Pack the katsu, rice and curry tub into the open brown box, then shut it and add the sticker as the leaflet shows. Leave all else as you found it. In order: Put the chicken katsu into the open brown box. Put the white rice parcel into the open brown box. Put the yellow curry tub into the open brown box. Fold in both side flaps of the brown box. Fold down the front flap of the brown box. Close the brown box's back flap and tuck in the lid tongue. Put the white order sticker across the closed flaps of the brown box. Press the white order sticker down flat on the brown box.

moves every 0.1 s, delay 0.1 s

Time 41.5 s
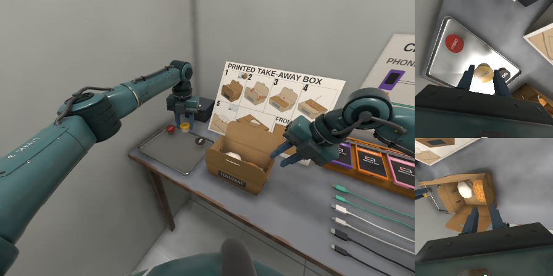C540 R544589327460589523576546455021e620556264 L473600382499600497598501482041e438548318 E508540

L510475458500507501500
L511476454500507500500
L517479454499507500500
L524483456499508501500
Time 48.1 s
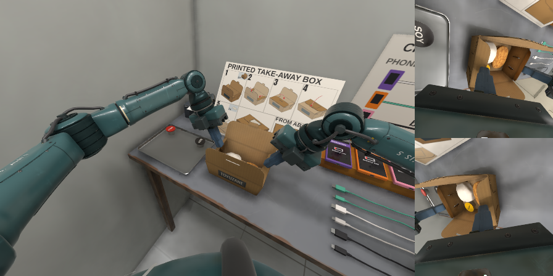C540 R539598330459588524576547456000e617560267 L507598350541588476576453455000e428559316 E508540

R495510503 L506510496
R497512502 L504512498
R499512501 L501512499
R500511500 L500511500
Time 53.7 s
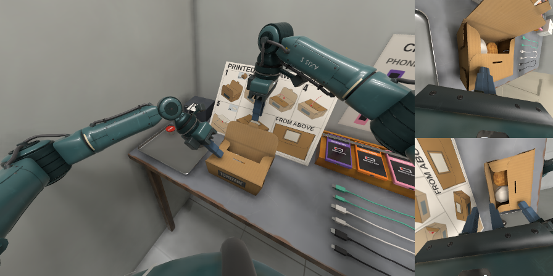C540 R535576361500600500448500415025e575539300 L507599343568573492555443439000e407569306 E508540

R503510499
R500507498
R499504498
R499506498
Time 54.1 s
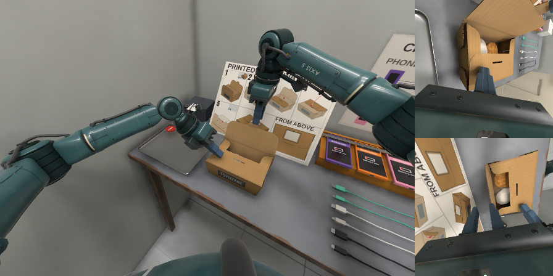C540 R536579360500600500449500414025e577541299 L507599343568573492555443439000e407569306 E508540

R498507497
R498507496
R498505497
R498503497
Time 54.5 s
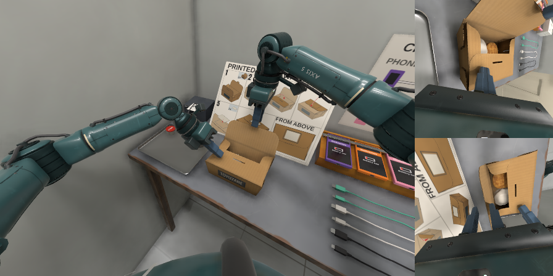C540 R535581358500600500449500414025e578542299 L507599343568573492555443439000e408569306 E508540

R498502496
R498502496
R499504498498500501500
R500506501496500503500
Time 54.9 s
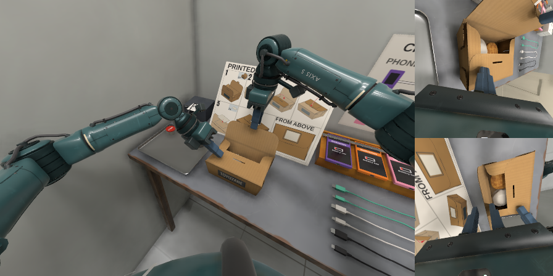C540 R534582357500600500449500414025e579543299 L507599343568573492555443439000e407569306 E508540

R501506502495500503500
R501506502495500503500
R501505502495500503500
R501505502496500503500
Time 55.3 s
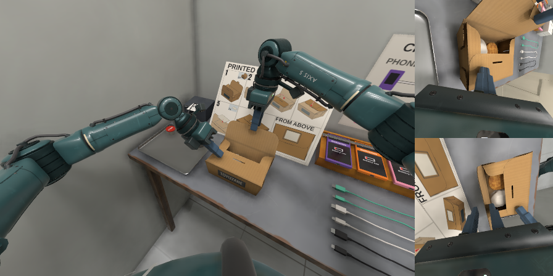C540 R534584357495600492449491415025e577544299 L507599343568573492555443439000e407569306 E508540

hold
hold
hold
R500501501500500500475
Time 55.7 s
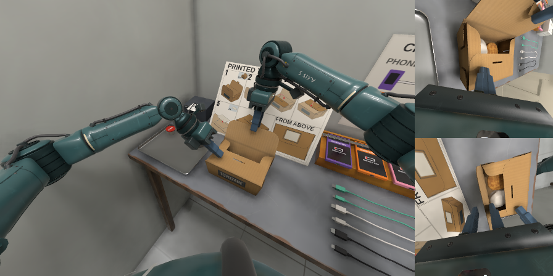C540 R535585358493599490449488415025e576544300 L507599343568573492555443439000e407569306 E508540

hold
hold
hold
hold
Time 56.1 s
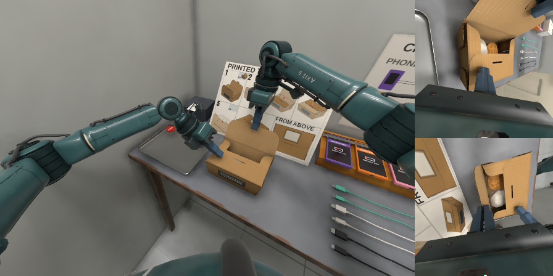C540 R535585358493599490449488415004e576544300 L507599343568573492555443439000e407569306 E508540

hold
hold
hold
R501501500500500499530
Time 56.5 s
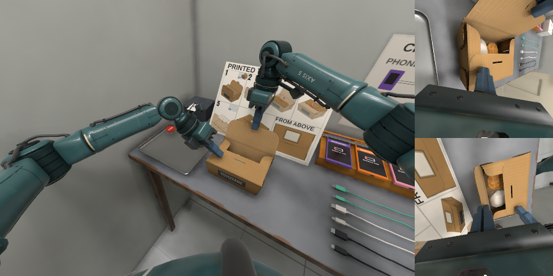C540 R534585358493599489449487415003e576544300 L507599343568573493555443439000e408569306 E508540

hold
hold
hold
hold
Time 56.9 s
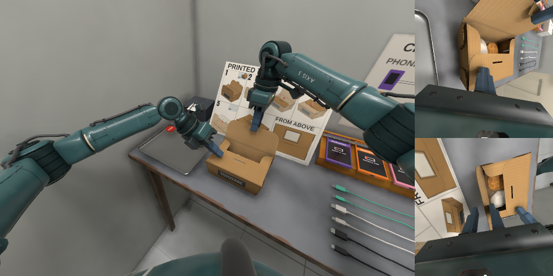C540 R535585358494599489449488415030e576544300 L507599343568573492555443439000e407569306 E508540

hold
R497501497
R493503489
R489504483501500500500
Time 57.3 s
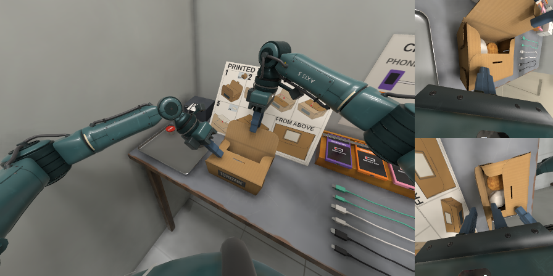C540 R534585357494599489449488415033e576544300 L507599343568573492555443439000e407569306 E508540

R488502480503500499500
R487501479504500498500e514498495
R487503478505500497500e512494496
R487506479505500496500e510495496
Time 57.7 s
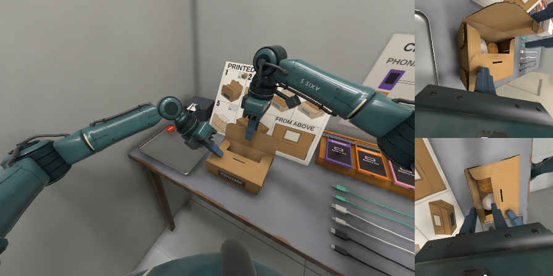C540 R529586348496600494449493414033e581546298 L507599343568573492555443439000e407569306 E508540

R488510480504500497500e506502497 Le500500500
R489513482502500498500
R490516484
R491517486
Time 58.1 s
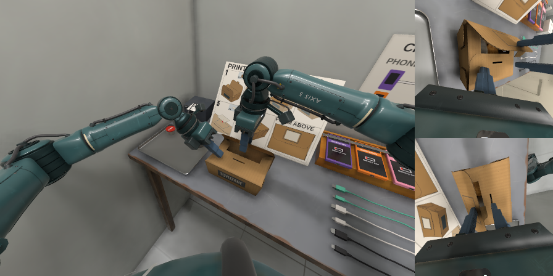C540 R524591340500600500448500414033e584546297 L507599343568573492555443439000e407569306 E508540

R494517490
R496516494
R497514496
R498512497
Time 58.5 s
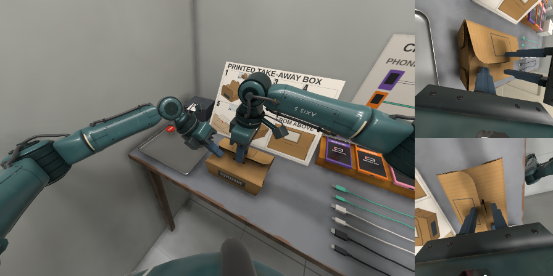C540 R522598336500600500448500414033e585550296 L507599343568573492555443439000e407569306 E508540

R499509498
R499507499
hold
hold
